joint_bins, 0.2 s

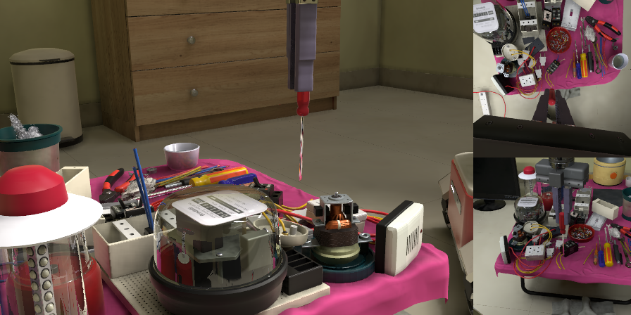R joints -33 81 66 0 31 4, 568 358 187, 2 1 -100, 49 -87 0, 15. Camera 461 1158 307, 24 -93 -27, -97 -24 -3

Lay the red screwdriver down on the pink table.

134 129 121 128 123 122 12
